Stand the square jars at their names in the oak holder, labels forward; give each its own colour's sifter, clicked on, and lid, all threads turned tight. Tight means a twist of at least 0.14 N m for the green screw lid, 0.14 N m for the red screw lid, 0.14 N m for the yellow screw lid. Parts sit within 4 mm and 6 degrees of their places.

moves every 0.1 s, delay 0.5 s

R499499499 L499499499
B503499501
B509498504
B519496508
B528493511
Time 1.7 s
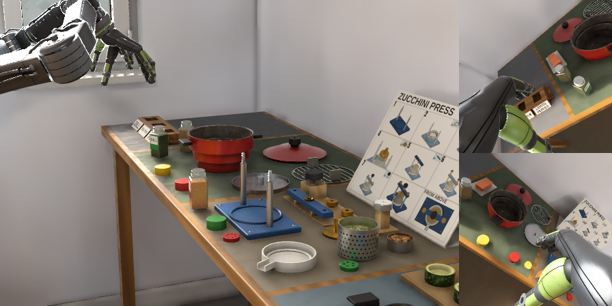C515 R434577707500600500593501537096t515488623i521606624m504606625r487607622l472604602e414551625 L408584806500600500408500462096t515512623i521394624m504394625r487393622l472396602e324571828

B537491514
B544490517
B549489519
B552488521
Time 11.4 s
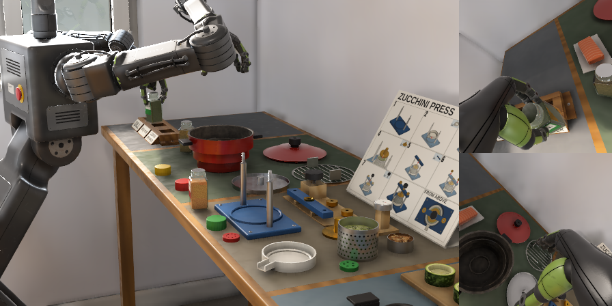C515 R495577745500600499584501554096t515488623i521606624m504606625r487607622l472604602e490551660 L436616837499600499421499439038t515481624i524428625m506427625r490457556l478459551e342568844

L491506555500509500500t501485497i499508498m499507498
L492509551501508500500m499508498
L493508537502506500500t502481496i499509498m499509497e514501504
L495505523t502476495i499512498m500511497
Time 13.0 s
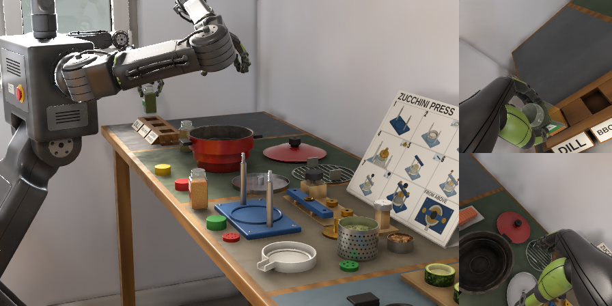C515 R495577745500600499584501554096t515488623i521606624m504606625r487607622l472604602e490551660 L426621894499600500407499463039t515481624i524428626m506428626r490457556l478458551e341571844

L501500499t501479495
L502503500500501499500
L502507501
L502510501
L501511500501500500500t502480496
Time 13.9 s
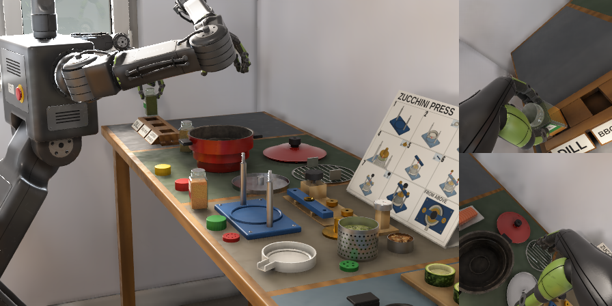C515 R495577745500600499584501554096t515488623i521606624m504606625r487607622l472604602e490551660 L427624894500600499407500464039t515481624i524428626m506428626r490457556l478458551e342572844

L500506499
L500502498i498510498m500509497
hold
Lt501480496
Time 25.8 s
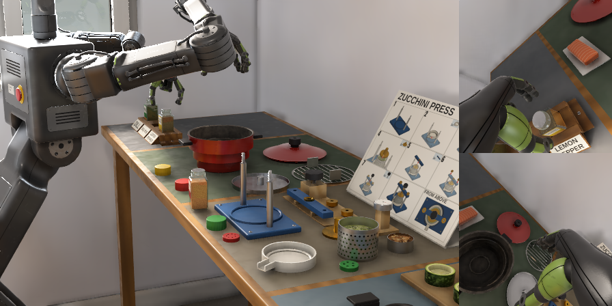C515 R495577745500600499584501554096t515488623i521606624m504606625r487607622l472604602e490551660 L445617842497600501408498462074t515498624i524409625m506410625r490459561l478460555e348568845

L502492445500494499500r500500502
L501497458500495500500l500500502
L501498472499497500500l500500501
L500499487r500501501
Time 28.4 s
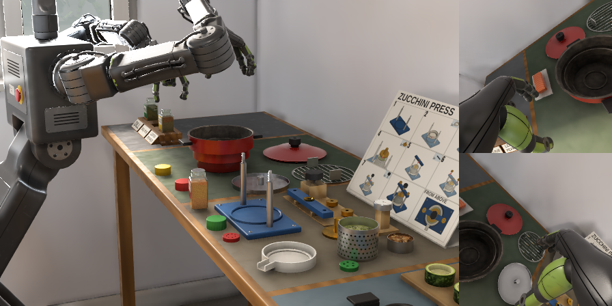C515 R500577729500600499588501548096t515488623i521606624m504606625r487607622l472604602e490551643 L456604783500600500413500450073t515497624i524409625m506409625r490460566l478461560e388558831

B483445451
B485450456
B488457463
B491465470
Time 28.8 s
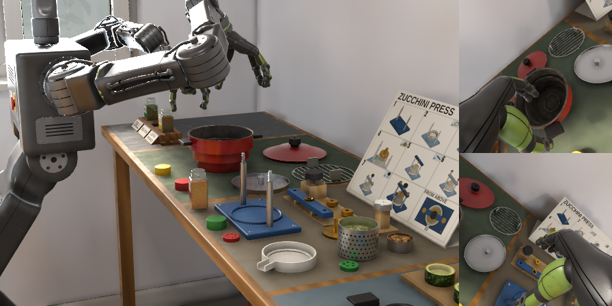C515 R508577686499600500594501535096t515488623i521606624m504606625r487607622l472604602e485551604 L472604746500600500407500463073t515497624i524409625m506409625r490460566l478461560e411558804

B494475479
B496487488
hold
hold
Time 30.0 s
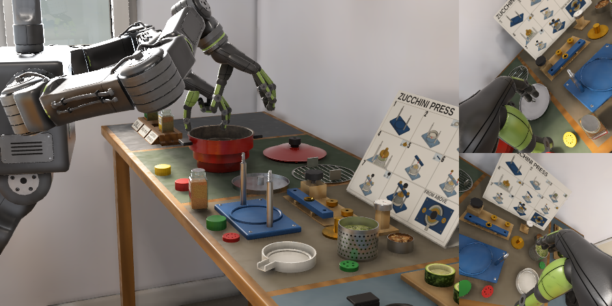C515 R506577624499600499599501514096t515488623i521606624m504606625r487607622l472604602e467551548 L484604690500600500401500484073t515497624i524409625m506409625r490460566l478461560e437558759

L496508490
L494517482
L493524476
L493528474
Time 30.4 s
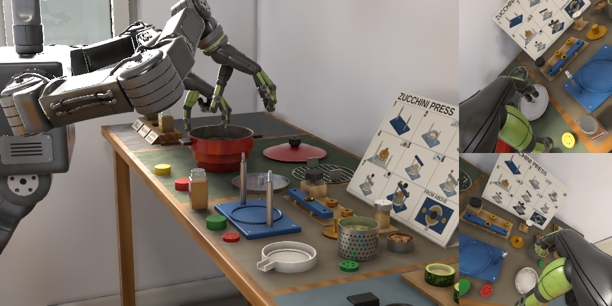C515 R506577623499600500599501514096t515488623i521606624m504606625r487607622l472604602e467551548 L484604689500600500401500484073t515497624i524409625m506409625r490460566l478461560e437558759

L493529477
L495522483
L496514490
L497506496
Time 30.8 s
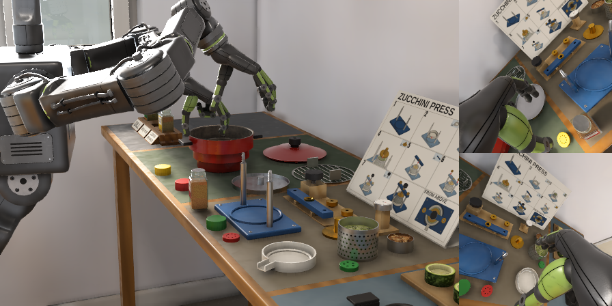C515 R506577623499600500599501514096t515488623i521606624m504606625r487607622l472604602e467551548 L483608685500600500401500484073t515497624i524409625m506409625r490460566l478461560e440560756

L498501499
hold
hold
L497502500499499500500
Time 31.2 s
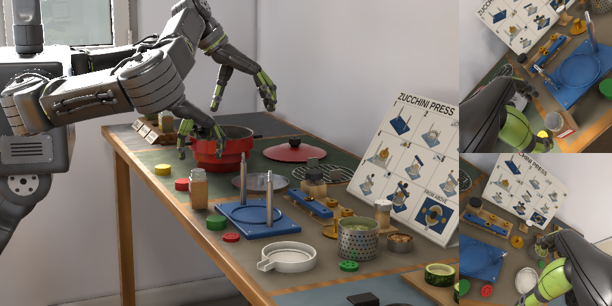C515 R507577623499600500599501514096t515488623i521606624m504606625r487607622l472604602e467551548 L481620676500600500401500484073t515497624i524409625m506409625r490460566l478461560e449566748

L495507499e501502498
L495515499
L497520499
L498523500500499500500
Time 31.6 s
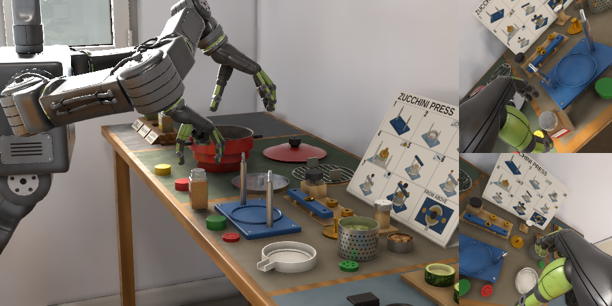C515 R506577623499600500599501514096t515488623i521606624m504606625r487607622l472604602e467551548 L480621674500600500401500484073t515497624i524409625m506409625r490460566l478461560e450567747

L499521501
L499514501
L499508500
hold
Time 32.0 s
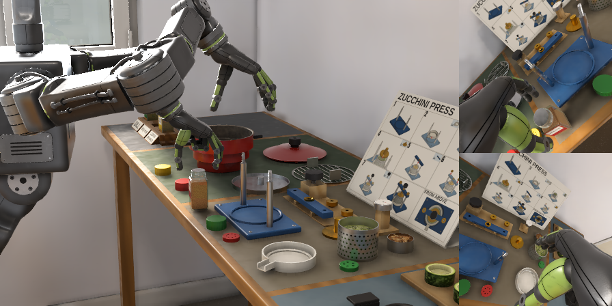C515 R506577623499600500599501514096t515488623i521606624m504606625r487607622l472604602e467550548 L479626674500600500401500483073t515497624i524409625m506409625r490460566l478461560e450568747

L499500500
hold
hold
Lt500487500i500512500m500512500
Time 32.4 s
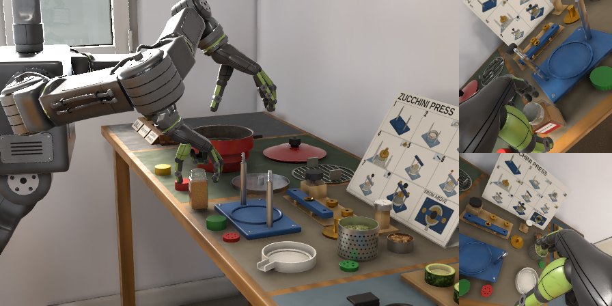C515 R506577623499600500599501514096t515488623i521606624m504606625r487607622l472604602e467551548 L479634674500600500402500482073t515497624i524409625m506409625r490460566l478461560e450574746

L499500500
Lt500488500i500512500m500512500
Lt500490500i500511500m500511500
Lt500495500i499503500m500503500
Lt502477495i498512498m500511497r500499498l500500498
Lt504457483i497521494m500519492r500500497l501500497
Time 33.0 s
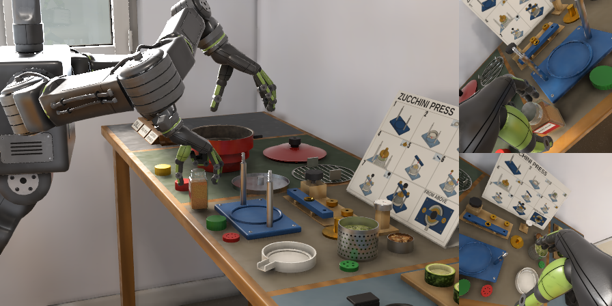C515 R506577623499600500599501514096t515488623i521606624m504606625r487607622l472604602e467551548 L479634674500600500402500482061t515491624i524415626m506415625r490460566l478461560e450575746

Ri499500500m500493500r500499500 Lt507446471i497530490m499527488
Ri497500500m500467494r500480501l501492504 Lt507448472m499527488r500500497l501499497
Ri495500500m501444473r501448487l503463506 Lt507446469i497534487m499532486r500500497
Ri495500500m502448456r502437457l507439486 Li497535487l500500498
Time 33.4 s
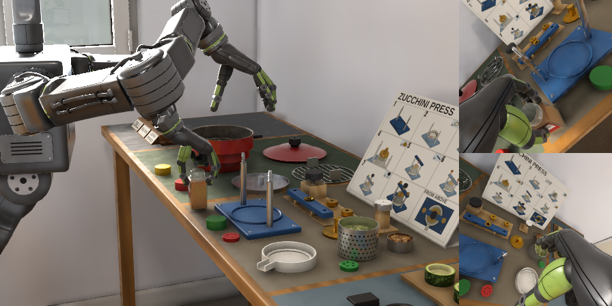C515 R506577623499600500599501514096t515488623i521606624m504606625r487607622l472604602e467551548 L479635674500600500402500482042t515482624i524425626m506425625r490460566l478461560e450575746

Rm502470460r502456447l507444457 Lr500500497l500500498
Rm501491477r502484459l505472452 Lt505445468m507527488l500500498
Rm501498492r501498486l501496470
Rm500499494r500500498l500501493 Lt498446468i506536487r500499497l500499498
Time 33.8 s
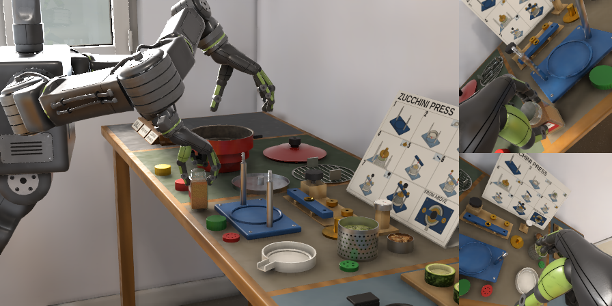C515 R506577623499600500599501514093t515488623i519606624m504586623r487595623l472600605e467551548 L479635674500600500402500482037t516477624i523425625m506425624r490460562l479460556e450575746

Rm500500496r500500498l500500498
Rm500500497r500501496l500500498 Lt494451475i505531491m507522491l500499498
Rt500502501i500496501 Lt493456480i500525493m506519492r500499498l500499498
R502502497500502500500t500512502i500483499r500500498 Lt494462486i499519495m504517494r500499498
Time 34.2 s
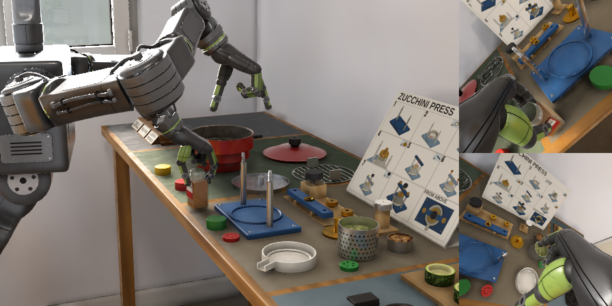C515 R506577623499600500599501514072t515488623i515605624m506544579r490540570l479538565e467551548 L479635674500600499402500483034t522477624i514425625m498431624r490460559l479460554e450575746

R507507494500504500500i500483498 L499499501t500470491i499514497m501515495r500499498l500499498
R517517487500508500500t500513501i500486493 L499497501t507480496i499508498m500513497r500499498l500499498
R527526480500512500500i501488484 L499494500t511488499i499503499m499509498r500499498
R533533475500514500500i501492488 L501484500t512494501i499499500m499505499l500499499e500489502
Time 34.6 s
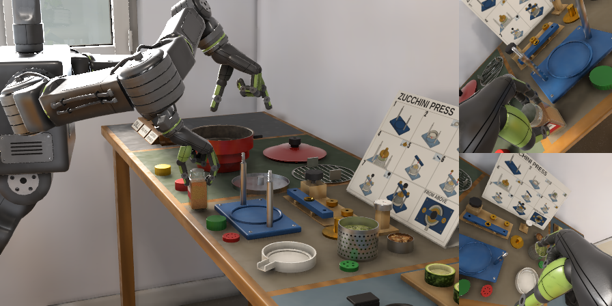C515 R507577623499600500599501514072t515488623i515605624m506544575r490540567l479539560e467551548 L479635674500600499402500482037t514480624i524428625m504428625r490459557l478459551e450575746

R534536474500515499500t500501497i500497492 L503473501500501500500t509494500r499499501l500500501e499481503
R533538474500515499500t500505493i500499497 L508460502500503500500t505490499i499503500m499506499r499499503l501501503e496475505
R533538475500515499500t500510486 L514450504500505500500t502481496i499509498m499509497r500500503e493472507
R532539475500515499500t501516489i500495499m500500499 L519444506500506500500t502470491i498515496m499514495e491470507
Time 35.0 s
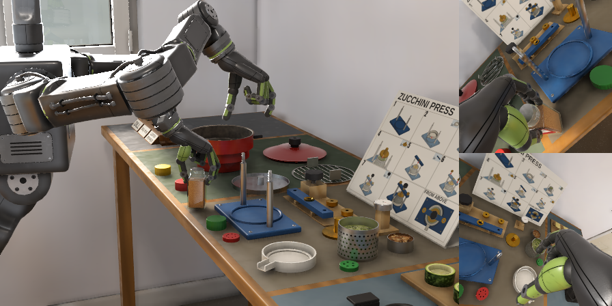C515 R512583619499600500600501506048t515502627i515585620m506543574r490540566l479539559e467553547 L479634674500600500402500482037t505480623i525430625m508425625r490458554l478457549e450575746

R532539476500515499500t500500499i500500499m499500500 L522442506500506500500t503465489i498518495m500517494e491472507
R533540476500515499500t500500497m499500500 L527446507500508500500t504465488e491475505
R533539476500515499500t500504497i501495498m500500499 L533451508500509500500t504465488m500518494
R532541477500514499500t501521493i503483494m501500497r500500497l500500498 L540462510500511500500t504467489m499517495r499499499
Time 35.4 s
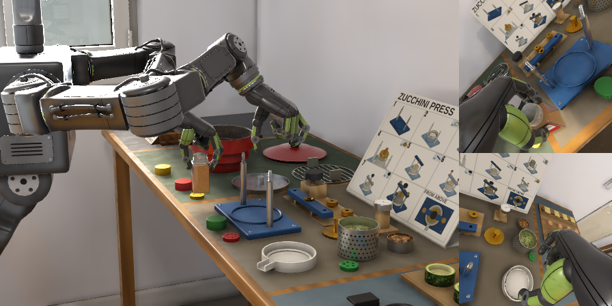C515 R527599608499600500599501484039t516507622i516579609m506543574r490540566l479539559e467560545 L482622674500600500401500485040t515481624i525426626m506426626r490457556l478458550e450568747

R531541478500514499500t500501494i500501500m501500500r500500501l500500501 L545474511499513499500t504469491i497516496m499516495l500500499
R528542480500513499500i499507502r500500501l500500501 L540485510499511499500t504473493i498514497m499514496
R524542483500511499500 L528492507500508499500t503477494i498512497m499512496
R517535487500508499500 L514496503t502480495i499510498m499510497
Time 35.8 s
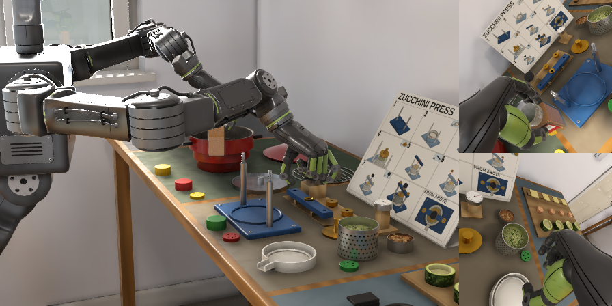C515 R542616597499600500593501462032t516513614i516578607m505543574r490540566l479539559e469568546 L493599677500600500400500496038t514480624i525427625m507427625r490458557l478458551e446556750

R510523492500506499500 Lt502483497i499509499m500509498
R504510497 L498498501
R501503500 Lt502478495i498511498m500511497
L498499501500500500500t502478495
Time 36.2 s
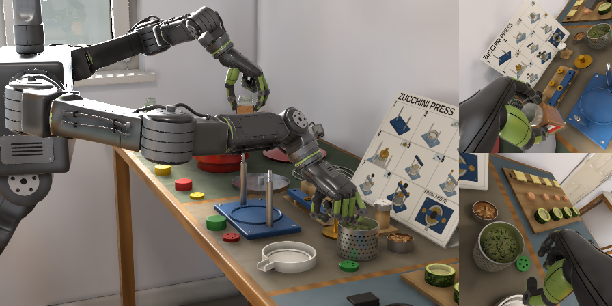C515 R555635587499600500583500445026t516519607i516576607m506543574r490540566l478539560e473576553 L511589682499600499401500512038t515480624i525427625m507427625r489457556l478458551e446554749

Lt502480496i498510498m499509497
R499498501
hold
R498497501 Lt502479495
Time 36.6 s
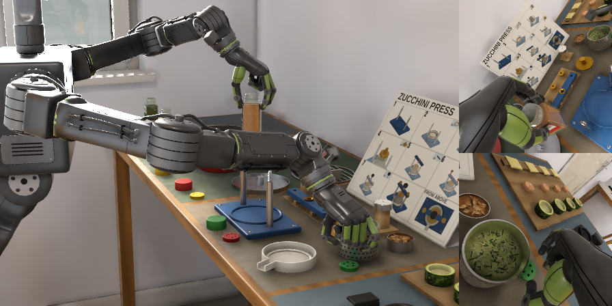C515 R559644584500600500579500439029t516516607i516578608m506543574r490540566l478539560e475581558 L513589682500600499401500514039t515481625i525427626m507427626r489457556l478458551e446555749

R497496501 Lt502478495m500510497
hold
Lt502477495i499511498
Lt502477494i499511497
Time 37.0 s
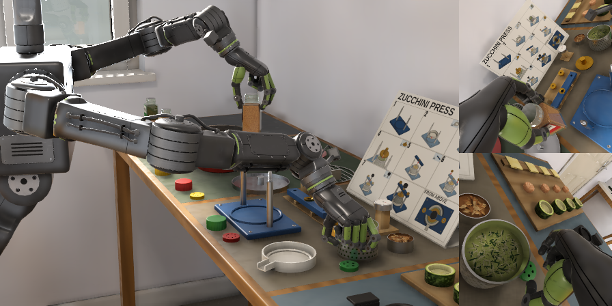C515 R559644584500600500579500439029t516516607i516578608m506543574r490540566l478539560e475581558 L513589682500600499401500514039t515481625i524427626m506427625r489457556l478458551e446555749

hold
Lt501478495
R499502499 Lt501475493i499512497m500512496
R500507498 Lt502472492i499514497m500513496
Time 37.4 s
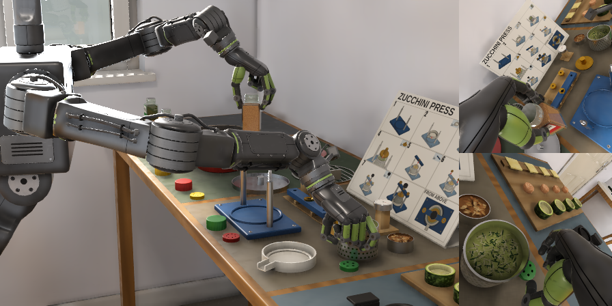C515 R559644584500600500579500439029t516516607i516578608m506543574r490540566l478539560e475581558 L513589682500600499401500514039t515481625i524427626m506427625r489457556l478458551e446555749

R500514497
R500518498 Li498514497
R499519499500500501500
R499516500 Lt502474493i498513497
